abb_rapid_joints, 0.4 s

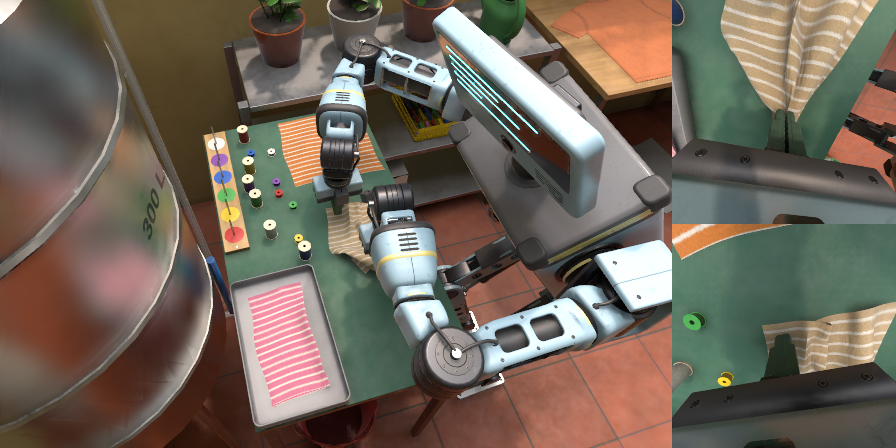R joints 129 51 -96 120 -89 87 -21, 452 -217 22, 0 -1 -100, -100 0 0, 0. L joints 127 10 -86 108 95 -93 9, 396 -29 64, -1 0 -100, -100 0 1, 2. Torso joints 297. Base. Camera 647 459 983, -15 -54 -82, -96 27 0
T_ROB_R: MoveAbsJ [128.5,50.9,-95.8,120.1,-88.7,87.0,-20.8], vmax, fine, tool0;
T_ROB_R: g_MoveTo 0.0;
T_ROB_L: MoveAbsJ [126.9,9.7,-85.7,108.2,94.6,-93.5,8.8], vmax, fine, tool0;
T_ROB_L: g_MoveTo 1.8;
Set_torso [297.4];
Set_base [0.0,0.0,0.0];

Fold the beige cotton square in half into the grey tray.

T_ROB_R: MoveAbsJ [128.1,50.9,-95.9,119.8,-89.2,86.7,-21.0], vmax, fine, tool0;
T_ROB_L: g_MoveTo 0.0;
Set_base [-0.1,0.1,0.0];
